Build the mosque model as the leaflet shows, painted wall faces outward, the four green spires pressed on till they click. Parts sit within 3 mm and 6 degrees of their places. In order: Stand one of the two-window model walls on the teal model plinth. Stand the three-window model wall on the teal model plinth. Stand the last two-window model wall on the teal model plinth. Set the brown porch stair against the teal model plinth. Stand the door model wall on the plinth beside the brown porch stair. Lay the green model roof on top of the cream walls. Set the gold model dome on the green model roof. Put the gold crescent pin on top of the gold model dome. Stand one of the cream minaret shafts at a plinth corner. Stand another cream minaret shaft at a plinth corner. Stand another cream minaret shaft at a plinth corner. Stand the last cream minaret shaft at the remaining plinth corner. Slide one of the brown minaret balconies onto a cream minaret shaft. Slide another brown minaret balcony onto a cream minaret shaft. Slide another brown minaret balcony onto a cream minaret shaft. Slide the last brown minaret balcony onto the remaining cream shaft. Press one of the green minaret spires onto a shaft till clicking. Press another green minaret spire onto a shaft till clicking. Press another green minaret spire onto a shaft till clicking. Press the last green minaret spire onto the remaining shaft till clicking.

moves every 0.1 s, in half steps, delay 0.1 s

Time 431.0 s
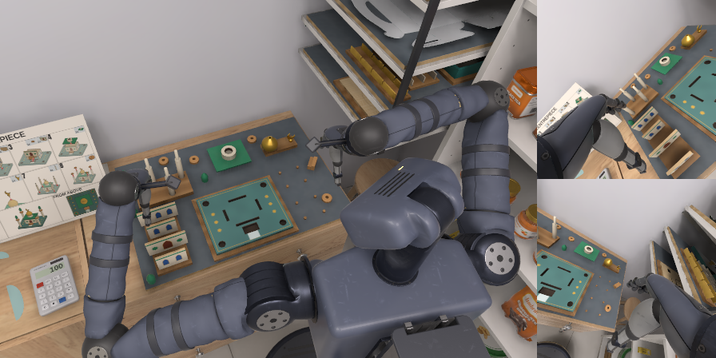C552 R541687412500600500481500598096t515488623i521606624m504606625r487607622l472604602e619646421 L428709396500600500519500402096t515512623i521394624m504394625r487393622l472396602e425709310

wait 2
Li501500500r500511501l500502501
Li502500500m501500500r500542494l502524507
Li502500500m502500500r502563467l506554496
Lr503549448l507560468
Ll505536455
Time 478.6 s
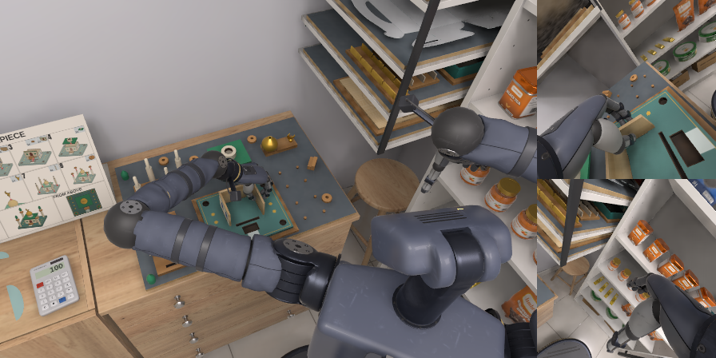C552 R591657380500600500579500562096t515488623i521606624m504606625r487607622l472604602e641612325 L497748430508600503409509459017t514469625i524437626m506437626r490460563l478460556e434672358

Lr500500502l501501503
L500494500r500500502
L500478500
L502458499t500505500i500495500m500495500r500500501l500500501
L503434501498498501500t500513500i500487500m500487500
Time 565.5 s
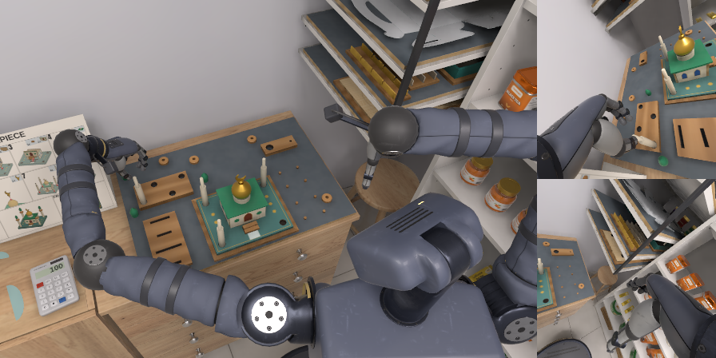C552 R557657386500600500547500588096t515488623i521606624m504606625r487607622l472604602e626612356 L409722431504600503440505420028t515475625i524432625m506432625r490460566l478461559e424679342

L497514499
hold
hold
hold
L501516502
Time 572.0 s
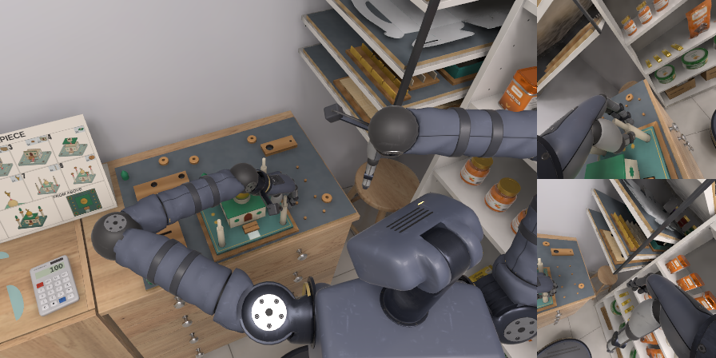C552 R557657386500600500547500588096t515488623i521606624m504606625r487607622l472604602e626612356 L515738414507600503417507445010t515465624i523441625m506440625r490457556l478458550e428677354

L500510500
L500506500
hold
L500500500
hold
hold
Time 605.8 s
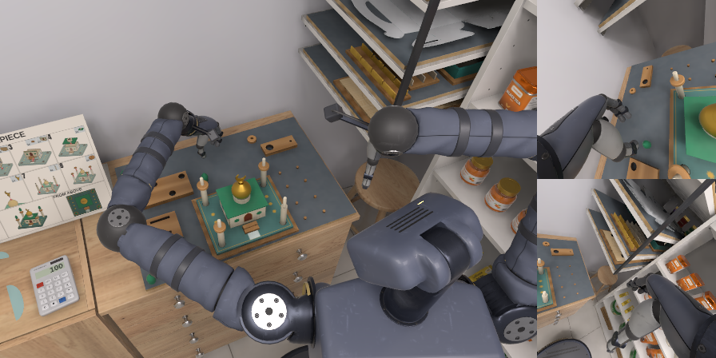C552 R557657386500600500547500588096t515488623i521606624m504606625r487607622l472604602e626612356 L462725461499600498460497408042t515482624i524425625m507424625r490460566l478461560e434675364

L537542587503464501500
L544542583501464502500
L550542580500466500500
L554542576500466500500
L561542573501464502500
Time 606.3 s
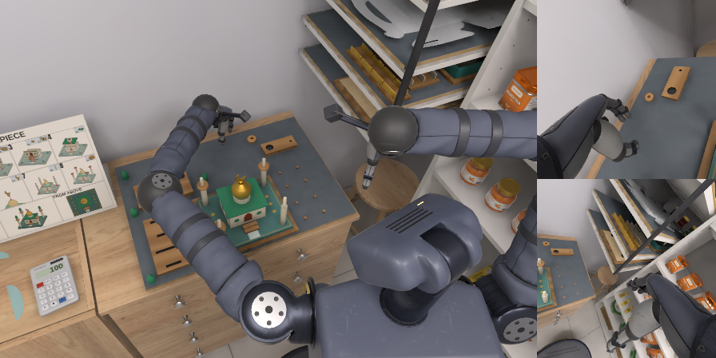C552 R557657386500600500547500588096t515488623i521606624m504606625r487607622l472604602e626612356 L473735481500600497488497401042t515482624i524425625m507424625r490460566l478461560e452676384

L565542571503464501500
L564544569503466501500
L554550558501472502500
L544554545501478502500
L524552526501486502500
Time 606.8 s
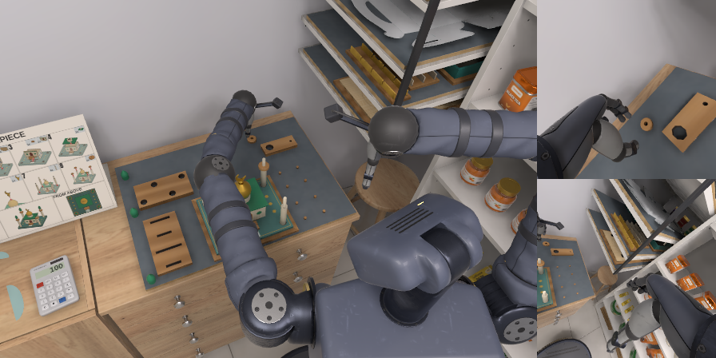C552 R557657386500600500547500588096t515488623i521606624m504606625r487607622l472604602e626612356 L489747499501600497518497402042t515482624i524425625m507424625r490460566l478461560e481687399

L509542509
L498524501
hold
hold
hold
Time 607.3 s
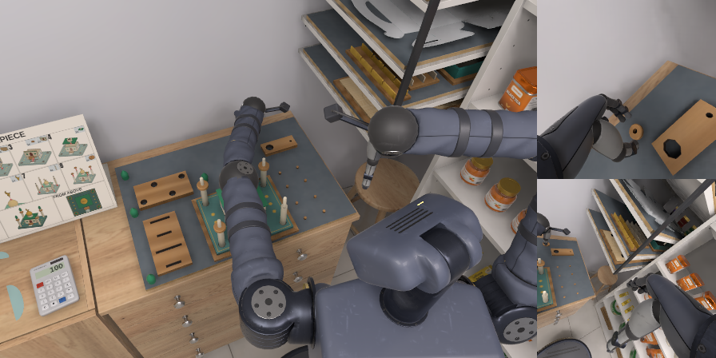C552 R557657386500600500547500588096t515488623i521606624m504606625r487607622l472604602e626612356 L491754501500600497522497402042t515482624i524425625m507424625r490460566l478461560e486691400

L500516500502498499500
L498530501
L500534500
L501528502
L502516499
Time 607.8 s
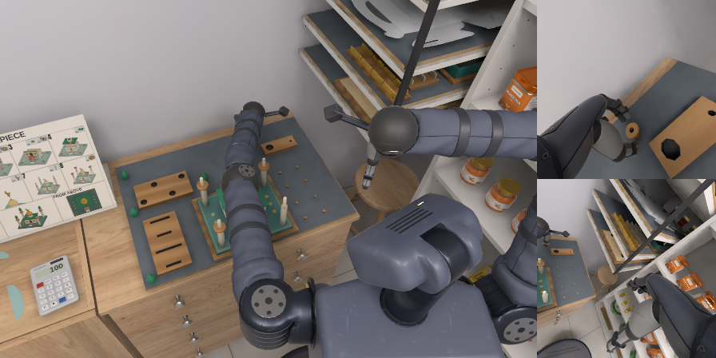C552 R557657386500600500547500588096t515488623i521606624m504606625r487607622l472604602e626612356 L490760501501600498523498403042t515482624i524425625m507424625r490460566l478461560e488696400

hold
hold
Lt500497500i500504500m500503500
Lt500496500m500504500
L500500500i500504500m500504500
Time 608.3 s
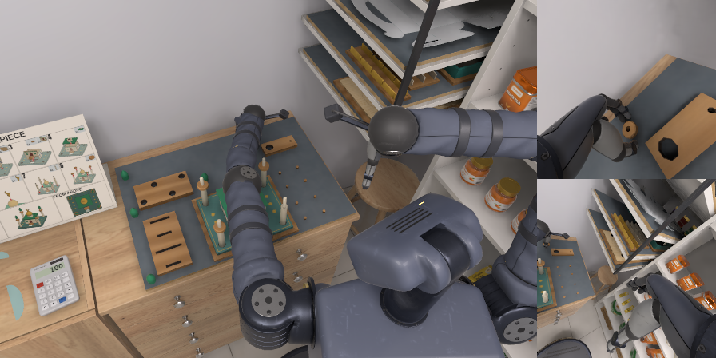C552 R557657386500600500547500588096t515488623i521606624m504606625r487607622l472604602e626612356 L491761501501600498523498403037t515480624i523428625m506427625r490460566l478461560e487696400

Lt500497500i500504500m500504500
Lt500497500i500504500m500504500
Li500504500m500504500
Lt500497500i500504500m500504500
Lt500497500i500505500m500504500
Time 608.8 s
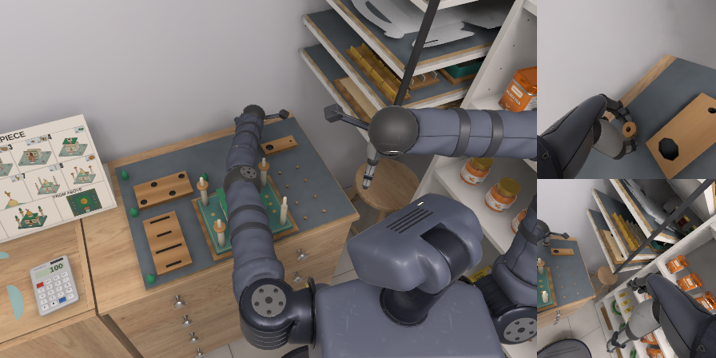C552 R557657386500600500547500588096t515488623i521606624m504606625r487607622l472604602e626612356 L491761501501600498523498403029t515476624i524433625m506432625r490460566l478461560e488696400

Lt500501500i500501500m500499500
Lt500496499i500501499m500501499r500500499l501500499
Lt501491498i499502499m500503499r500500497l501500497
Lt501493499m500502499
L500498500i500503499m500503499r500500497l501500497
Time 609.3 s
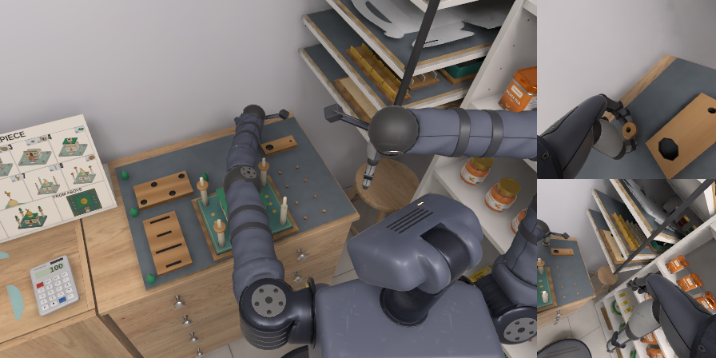C552 R557657386500600500547500588096t515488623i521606624m504606625r487607622l472604602e626612356 L491761501501600498523498403026t515475624i523434625m507433625r490460564l479461558e488696400

L500484500i500504499r500500497l501500497
L500466500t500494499r500500497e489470501
L504444494500502500500t500493499r500500497l500499498
L512428483500508500500
L520420464500516500500
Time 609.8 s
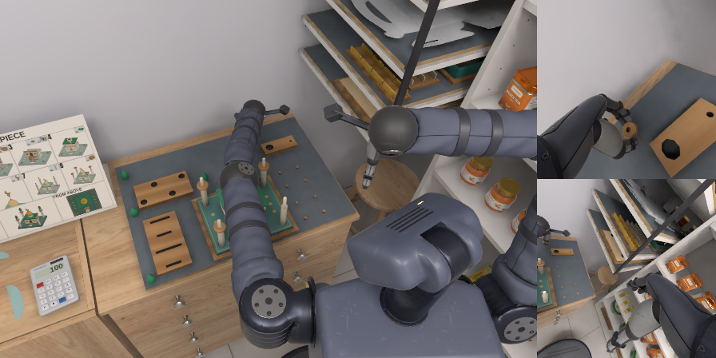C552 R557657386500600500547500588096t515488623i521606624m504606625r487607622l472604602e626612356 L491752500501600498521498402026t515475624i524435625m507433625r490460560l479460554e481686399

L531422445500522500500t501492498m499504499r500499498l500499498
L541436427500530500500e426424462
L548452419497536499500i499504499m500504499
L551464416497536499500r499499499l500499499
L550472414497536499500
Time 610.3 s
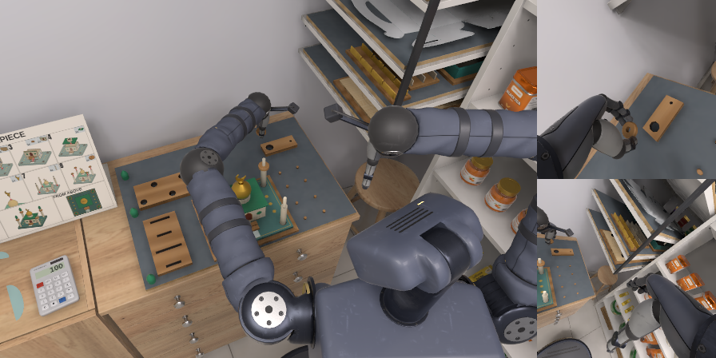C552 R557657386500600500547500588096t515488623i521606624m504606625r487607622l472604602e626612356 L502735483500600498496498400026t515475624i524434625m506433625r491459557l479459552e462669389

L544478412497538499500e451478462
L537478411500538500500r500499499e455478462
L533478411500538500500e453484458
L529478408497538499500e457492461
L522478407497538499500e455496457
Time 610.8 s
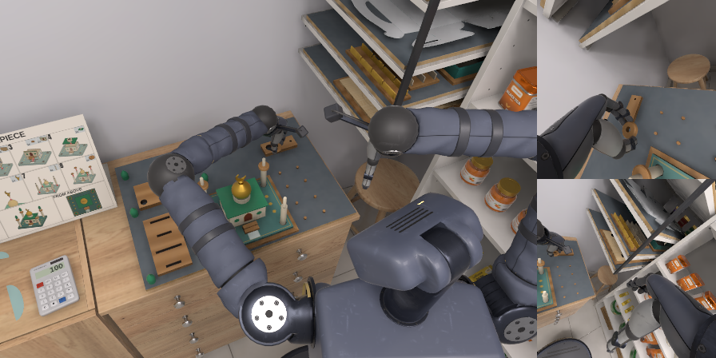C552 R557657386500600500547500588096t515488623i521606624m504606625r487607622l472604602e626612356 L513728457499600499459498409026t515475624i523434625m506433625r490458556l478458551e449664378

L517476405497538499500e453500454
L511476404497538499500e455504453
L506476402500538500500e456506450
L502478402500538500500e457508447
L503480403497538499500e461512450
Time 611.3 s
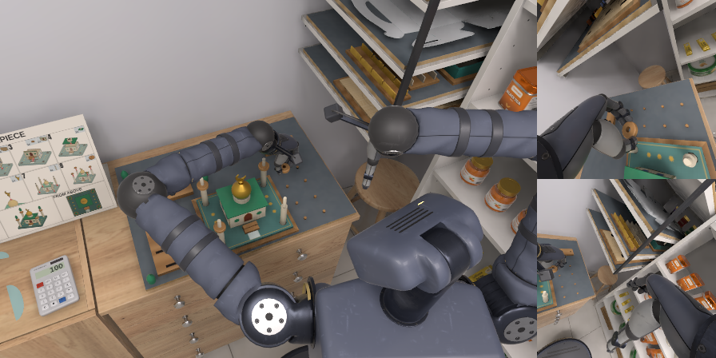C552 R557657386500600500547500588096t515488623i521606624m504606625r487607622l472604602e626612356 L516722430498600500430498428026t515475624i523434625m506433625r490458556l478458551e437664364

L501484409497536499500e467514454
L500492422498530501500
L502510453498518501500
L501524484
L502520499
